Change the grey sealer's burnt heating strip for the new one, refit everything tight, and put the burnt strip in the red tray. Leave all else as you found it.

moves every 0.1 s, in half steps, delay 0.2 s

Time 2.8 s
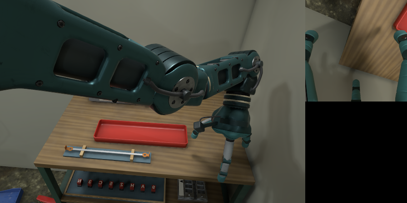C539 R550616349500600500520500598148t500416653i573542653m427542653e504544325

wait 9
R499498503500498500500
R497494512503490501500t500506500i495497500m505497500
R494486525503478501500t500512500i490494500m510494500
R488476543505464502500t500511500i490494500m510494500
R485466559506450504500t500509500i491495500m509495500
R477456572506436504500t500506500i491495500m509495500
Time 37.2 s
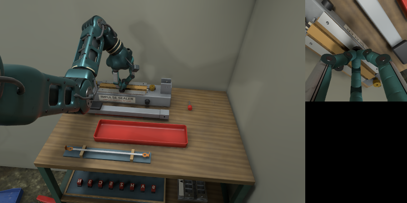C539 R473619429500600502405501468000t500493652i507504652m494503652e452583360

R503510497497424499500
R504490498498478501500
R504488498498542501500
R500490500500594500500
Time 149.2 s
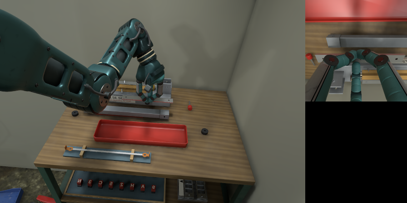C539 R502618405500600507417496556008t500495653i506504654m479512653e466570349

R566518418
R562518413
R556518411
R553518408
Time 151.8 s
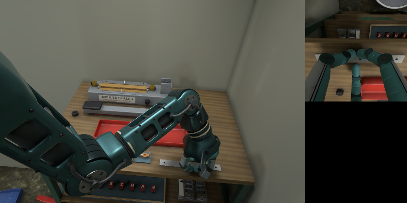C539 R535638349500600507417496556018t500490653i509505652m473516652e469585314

R482442552498484501500
R473442571496478500500
R469442582496476500500i502501500
R465442588498474501500
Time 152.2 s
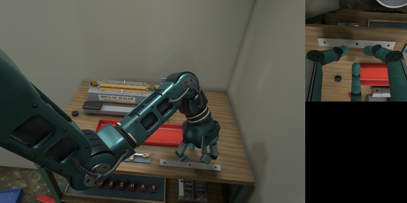C539 R533627355500600507414497551037t500473653i523513653m476514653e470584318

R463444589498474501500
R461446588496474502500
R458446587496474502500
R457450585498474501500
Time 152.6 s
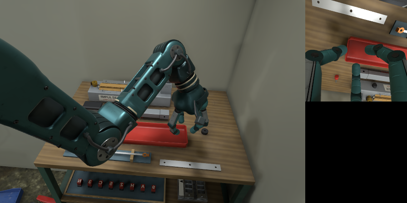C539 R526615373500600504406498535040t500472653i524514653m476514653e472580328

R454450587498474501500
R451452586498474501500
R449452587498474501500
R448454585498474501500
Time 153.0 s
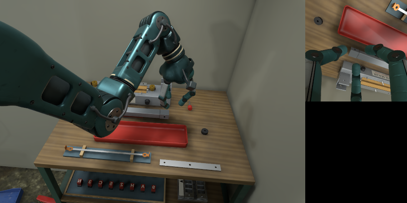C539 R517604391499600501401498516040t500472653i524514653m476514653e472574341

R446456584498474501500
R443458583498474501500
R440458582497474499500
R438458581497474499500
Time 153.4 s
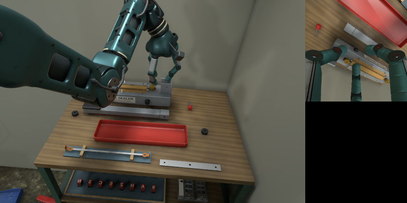C539 R507594409498600499400498497040t500472653i524514653m476514653e469565354

R435462580498474501500
R433462581498474501500
R432464579498476501500
R433466574498476501500
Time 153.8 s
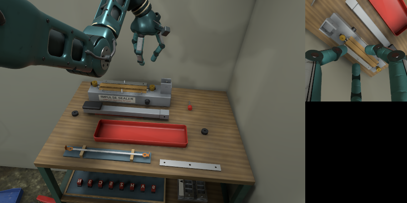C539 R494586427499600496402498478040t500472653i524514653m476514653e463553366

R436470566498476501500
R449476552500482500500
R465484535500488500500
R483492516
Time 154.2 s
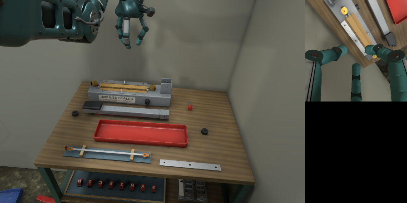C539 R480579442500600493408497461040t500472653i524514653m476514653e457537376

hold
hold
hold
hold
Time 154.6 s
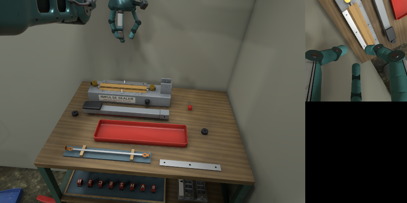C539 R475576447500600493410497456040t500472653i524514653m476514653e454530379

R500504500
R500512500e500512500
R500526500e500526500
R500538500e500538500
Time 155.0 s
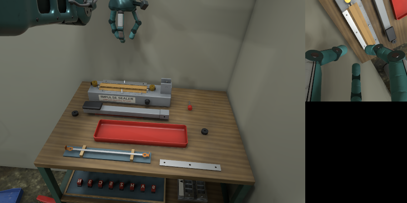C539 R475577447500600493410497456040t500472653i524514653m476514653e454531378

R501548502e500544500
R500556500e502548499
R500548500e500546500
R500542500e500544500
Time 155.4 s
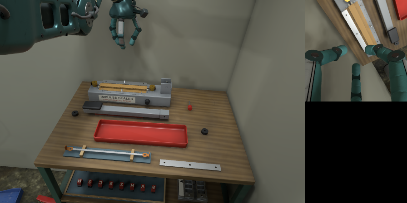C539 R475584447500600493410497456040t500472653i524514653m476514653e454538378

R500540500e500542500
R500540500e500540500
R500538500e500540500
R500540500e500540500
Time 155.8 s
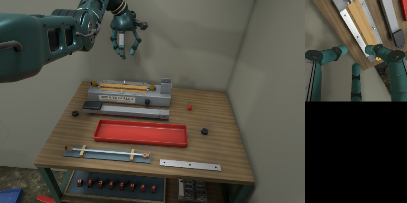C539 R475594447500600493410497456040t500472653i524514653m476514653e454547378

R500540500e500540500
R500538500e500540500
R500538500e500540500
R500538500e500540500
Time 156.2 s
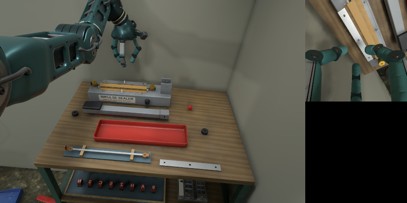C539 R475603447500600493410497456040t500472653i524514653m476514653e454556378

R500538500e500540500
R500530500e501538502
R500518500e501526502
hold
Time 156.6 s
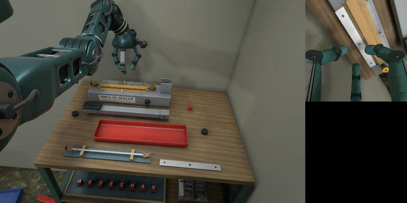C539 R475611447500600493410497456040t500472653i524514653m476514653e454564378

R500500500
hold
hold
hold
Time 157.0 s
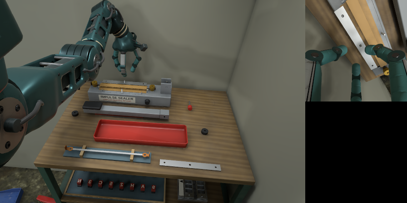C539 R475613447500600493410497456040t500472653i524514653m476514653e454567379

Rt500505502i501500500m504497501
hold
Rt500505502
Rt500508500m504497501
Rt500509499m504497501
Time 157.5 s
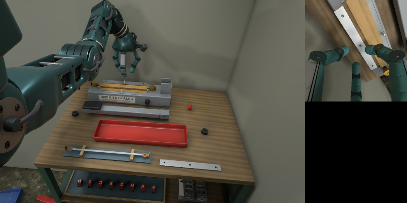C539 R475613447500600493410497456035t500476655i525514653m479512654e454567379

Rt500511498m504497501
Rt500508498m506497499
Rm507496499
Rm507496498
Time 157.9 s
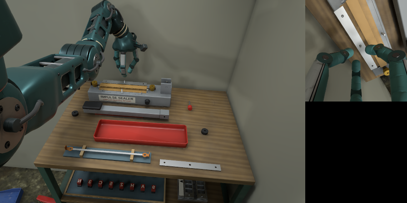C539 R475613447500600493410497456025t500487654i525514653m483510655e454567379

hold
hold
R500516500
R501532502
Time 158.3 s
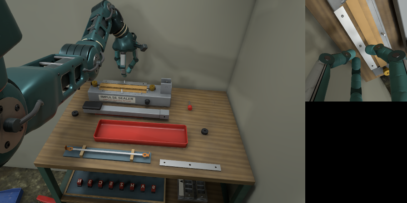C539 R475613447500600493410497456017t500490653i525514653m490506653e454567379

R501542502
R501540502
R500534500
R500524500501500502500
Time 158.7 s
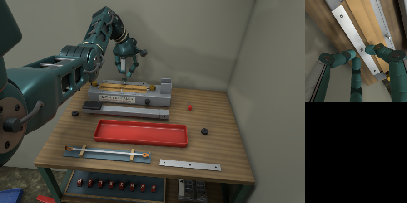C539 R475620447500600493410497456017t500490653i525514653m490505653e454568378

R502512499
R502504499
Ri503501500
Ri504502501
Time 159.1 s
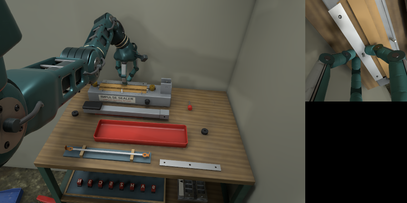C539 R475624447499600493410496456016t500490653i524514652m490505653e454569378

Rt500503500i498499501m503498500
Rt500505500i497498501m505497500
Rt500505500
R500502500i495497500m504498499
Ri494497499
hold
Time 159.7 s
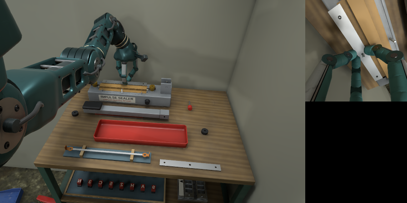C539 R476624447499600493410496456011t500493654i523513653m493504654e454569378

Ri494497499
Rt500508496i491495496m510494494
Rt500514492i484491492m517490488
Rt500519489i478487487m524486483
hold
Rm523487483
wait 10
R500500500
R500494500
R500484500
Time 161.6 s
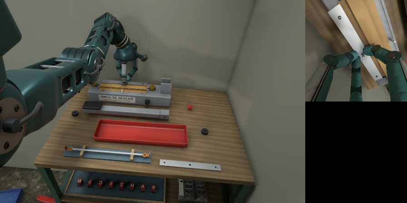C539 R476623447499600493410496456008t500495653i521512653m493504654e455569378

R500474500t500517490
R500466500
R502460499
R510456493500502500500
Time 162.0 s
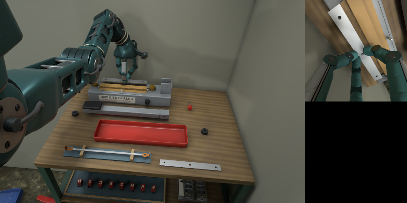C539 R476620447499600493410496456008t500495653i521512653m493504653e455570378

R524454485500506500500
R548456470500510500500
R568462456498514501500
R584470447498518501500
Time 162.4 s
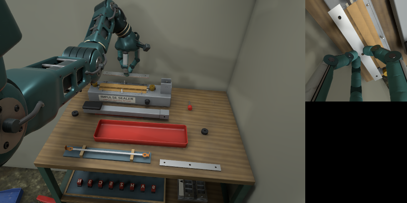C539 R479611445499600494409496459008t500495653i521512653m493504653e456569378

R586478444500520500500
R587490439499520498500
R585498435497520499500
R584506434498520501500
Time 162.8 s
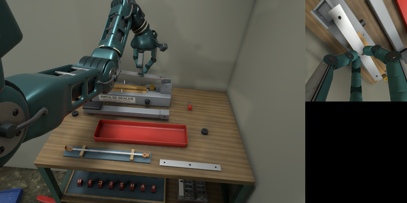C539 R496605434498600494404496471008t500495653i521512653m493504653e465574375

R583512432500520500500
R581516431500520500500
R581518431499520498500
R578520430497520499500
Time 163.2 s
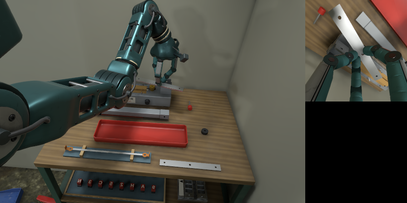C539 R513607419497600494401496485008t500495653i521512653m493504653e475581368

R576522426498520501500
R574524425500520500500
R574524425499520498500
R571526424499520498500
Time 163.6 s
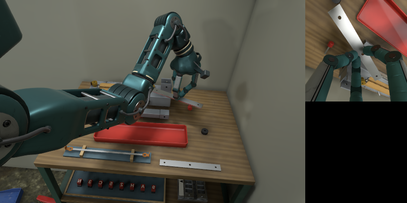C539 R529611404496600494400496500008t500495653i521512653m493504653e484586360

R568528423500520500500
R566530422500520500500
R563532421500520500500
R561536422500520500500
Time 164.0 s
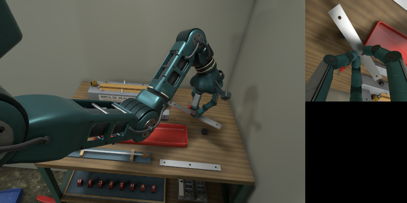C539 R544617388495600495401496515008t500495653i521512653m493504653e491591351

R557538426500518500500
R547544439497516499500
R534550454497512499500
R520552471499506498500
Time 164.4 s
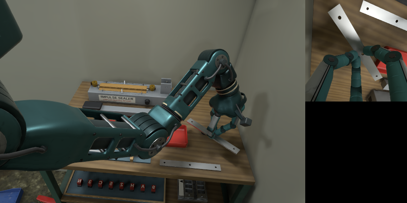C539 R556624372494600496404496528008t500495653i521512653m493504653e497595342

R511546486502504499500
R504540494500502500500
R501530497
R500518500
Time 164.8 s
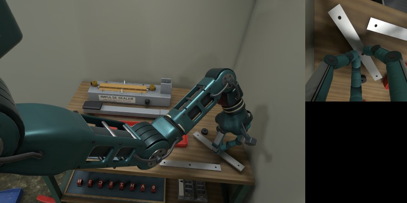C539 R560635366494600496406496533008t500495653i521512653m493504653e498598337

hold
hold
Rt500499498i498499498m504497496
Rt500495500i504502499m497502500
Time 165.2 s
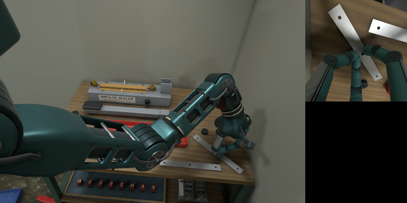C539 R561638366494600495406496533008t500495653i521512653m493504653e497599336

Rm498501499
Ri505503500
Ri507504501m498501500
Rt500498500
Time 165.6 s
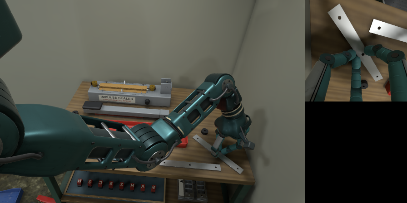C539 R561638366494600495406496533014t500491652i523514652m492505652e497599336

Rt500497501i502501501
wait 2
R500496500m500500501
R500484500m501500500e499484498
R500502500t500500501e500500500
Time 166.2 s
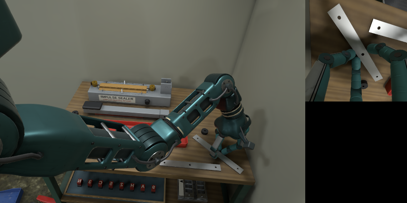C539 R560638366494600495406496533020t500489652i528516653m491505652e497599336

R500510500t500501500
hold
Rt500501499
hold
